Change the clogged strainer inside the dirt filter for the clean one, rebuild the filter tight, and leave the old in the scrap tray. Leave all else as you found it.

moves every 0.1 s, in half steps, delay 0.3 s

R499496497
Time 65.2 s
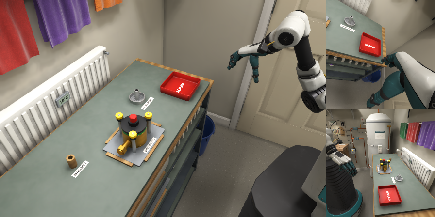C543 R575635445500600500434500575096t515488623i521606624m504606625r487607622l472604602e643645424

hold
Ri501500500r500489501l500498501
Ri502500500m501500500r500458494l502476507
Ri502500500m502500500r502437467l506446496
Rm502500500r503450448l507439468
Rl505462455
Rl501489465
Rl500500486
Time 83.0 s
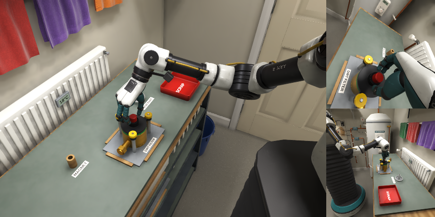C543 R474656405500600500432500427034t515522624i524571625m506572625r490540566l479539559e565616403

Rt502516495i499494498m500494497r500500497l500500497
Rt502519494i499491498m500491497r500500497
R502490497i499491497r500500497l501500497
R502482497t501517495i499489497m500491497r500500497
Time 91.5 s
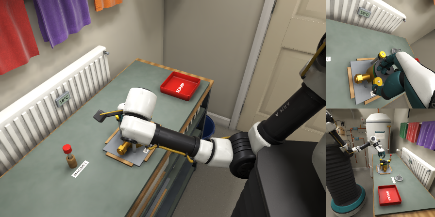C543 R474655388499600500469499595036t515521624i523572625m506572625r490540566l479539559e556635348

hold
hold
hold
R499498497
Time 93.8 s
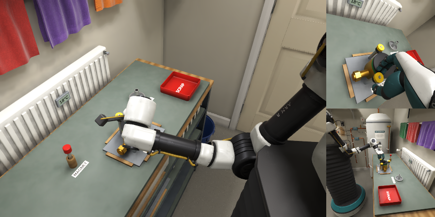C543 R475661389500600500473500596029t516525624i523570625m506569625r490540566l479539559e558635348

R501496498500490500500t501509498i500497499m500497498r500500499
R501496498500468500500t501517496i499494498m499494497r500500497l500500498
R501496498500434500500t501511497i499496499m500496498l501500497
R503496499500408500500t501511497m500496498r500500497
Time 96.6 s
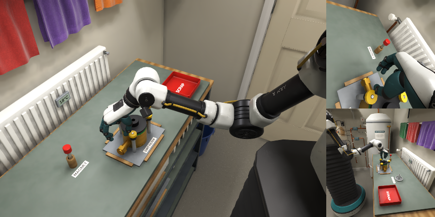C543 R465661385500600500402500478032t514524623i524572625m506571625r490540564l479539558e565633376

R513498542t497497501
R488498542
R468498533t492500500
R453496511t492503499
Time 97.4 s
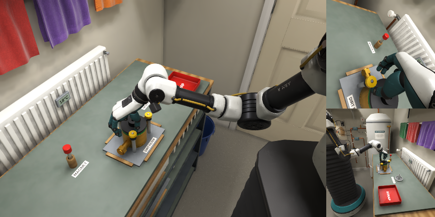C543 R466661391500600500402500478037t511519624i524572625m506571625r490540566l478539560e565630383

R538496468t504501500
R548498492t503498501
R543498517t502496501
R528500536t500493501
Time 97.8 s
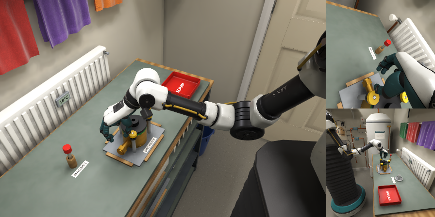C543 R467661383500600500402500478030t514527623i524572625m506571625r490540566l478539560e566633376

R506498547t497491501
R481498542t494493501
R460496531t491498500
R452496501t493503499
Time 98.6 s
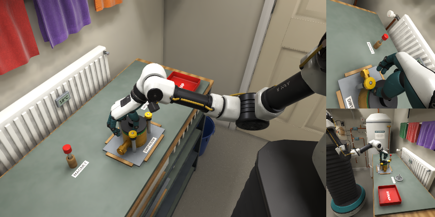C543 R466661391500600500402500478039t511517624i524572625m506571625r490540566l478539560e564630382

R543498476t507500501
R549500502t507497501
R543500526t504494502
R522500542t501492502
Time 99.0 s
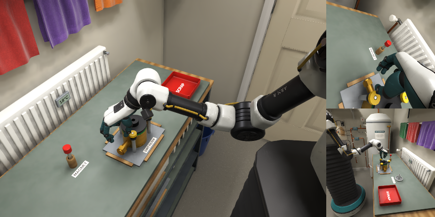C543 R466660383500600500402500478030t511527623i524572625m506571625r490540566l478539560e566633376

R497498546t497492501
R472498537t493495500
R455496519t492501500
R452496492t493505499
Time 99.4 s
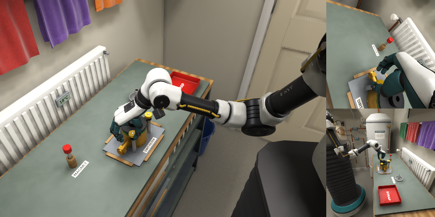C543 R472661389500600500402500479038t522518625i524572625m506571625r490540566l478539560e572631384

R461496467t496508499
R484496455t500509499
R510496453t504507500
R533496466t506504500
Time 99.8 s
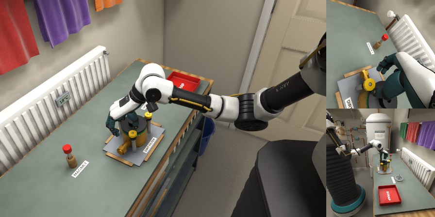C543 R465661390500600500402500478039t510517624i524572625m506571625r490540566l478539560e563630381

R547498485500502500500t507499501
R546498512t504497501
R534500533t502494501
R512498545t499492501
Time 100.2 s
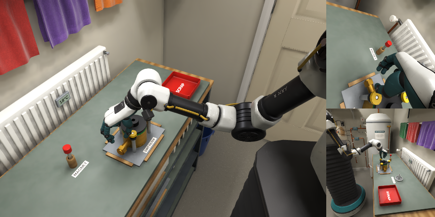C543 R468660383500600500402500478028t515529623i524572625m506571625r490540566l478539560e567633377

R488498546t495493501
R465498531t491496500
R451496510t491502499
R453496481t494506499
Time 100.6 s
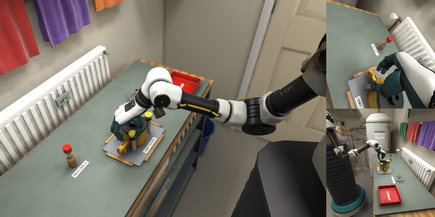C543 R472660390500600500402500479039t522517625i524572625m506571625r490540566l478539560e571631385

R467494461t498508499
R495496451t502506500
R519496453t506506500
R540496474t505501500
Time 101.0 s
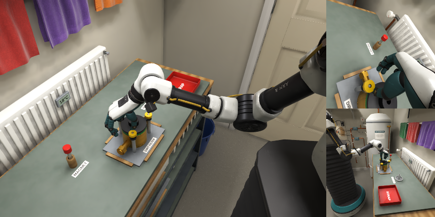C543 R464661389500600500402500479038t508519624i524572625m506571625r490540566l478539560e563631380

R549498498t504498500
R548496524t502497501
R540496538t500496501
R524496531t498497501
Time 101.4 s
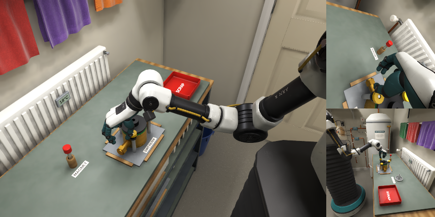C543 R469660383500600500402500479030t515526624i524572625m506571625r490540566l478539560e569633378

R508498514
Rt499499500
hold
R500496496
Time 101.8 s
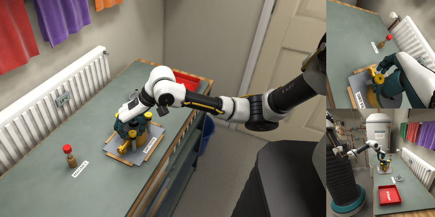C543 R476660389500600500402500479035t516522625i524572625m506571625r490540566l478539560e575631386

Rt499506500i500496500m500495500
hold
R501498498500498500500t500506500i500496500m500495500
Rt500505500i500496500m500495500
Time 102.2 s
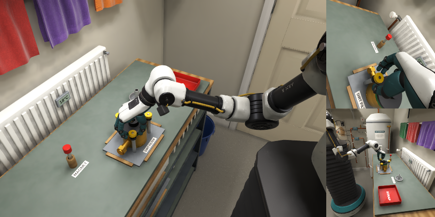C543 R475660389500600500402500479035t516522625i524571625m506571625r490540566l478539560e575631386

R499496497500494500500i500496500
R499496497500490500500t500504499i500499500m500498499
R499496497502472501500t501512496i499497499m500496498r500500498l500500498
R501498498500444500500t502520493i499493498m500492496r500500497l501500497
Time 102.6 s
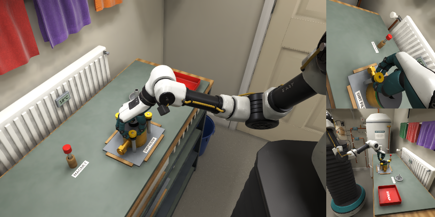C543 R475660389500600500402500478023t515528625i524566625m506565626r490540566l478539560e575630387

R498496499500424500500t502521492i499492497m500491496r500500497
R498494499500414500500t502521493i499491497m500489496r500500497l501501497
R498494499500412500500r500500497
R499494497500412500500m499489496r500500497l500500498
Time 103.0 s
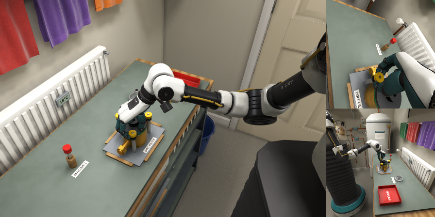C543 R476660389500600500415500447019t515530624i524565625m506565625r490540563l479539557e572626393

R497492496500430500500r500500497l500500498
R497488496500462500500
R499488497r500501498l500501498
hold
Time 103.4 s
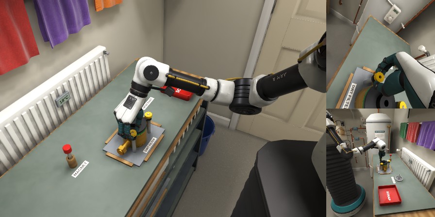C543 R475660389500600501452500412019t516530624i524564624m506565625r490540560l479540555e559622393

hold
Rt500521493r500501498l500501498
R499496497500500500500
hold
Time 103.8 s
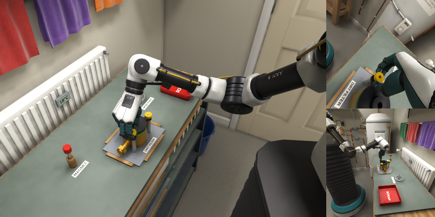C543 R475659389500600500462500408019t516530624i524564624m506564625r490541558l479541553e557621393

Rr499502499
R499490497
R500482496
R499474497
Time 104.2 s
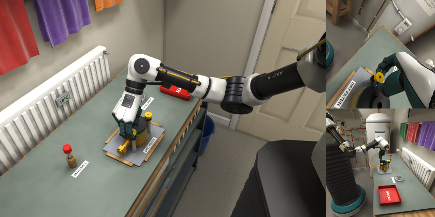C543 R475659389500600500462500408019t516530624i524564624m506564625r490542556l478542551e557621393

R497472496500502500500
R483476486500508500500t499514496i499496499m500492497
R463482472500514500500
R429496454500522500500t500514496
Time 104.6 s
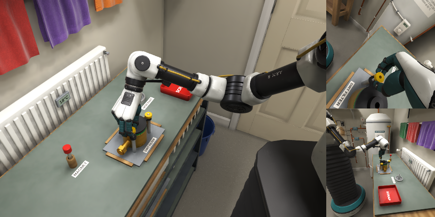C543 R475655389500600500461500408019t515530624i524564624m506564625r490543556l478542551e557620394

R405514440500530500500
R392544431500534500500t501515496i499495499
R395570430500534500500t502517495i499494499m500490496
R415588444502528501500t502519494i499493498m500489495
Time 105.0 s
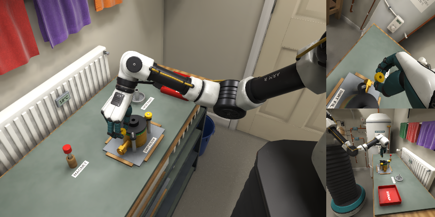C543 R460656380500600499446500416020t514530624i523564625m506565625r490543556l478542551e547622383

R440592460503520502500t502520493
R470584479503512502500
R492570493i499493498
R503552499
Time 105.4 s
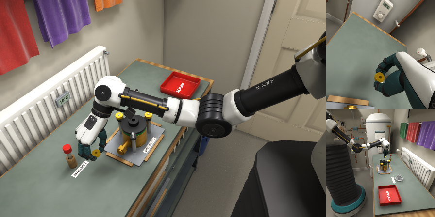C543 R444673370501600500433500426019t514530624i523564625m507565625r490543556l478542551e534619367

R503534499
R502520497t502516495i499494498m499490496
R501510498t502513497i499496499m499491497
hold
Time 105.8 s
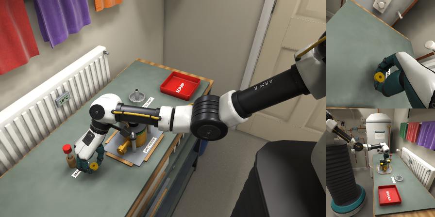C543 R444682370500600500432500427019t514530624i524564625m507565625r490543556l478542551e532617365

R503498499
Rt501514496
hold
hold
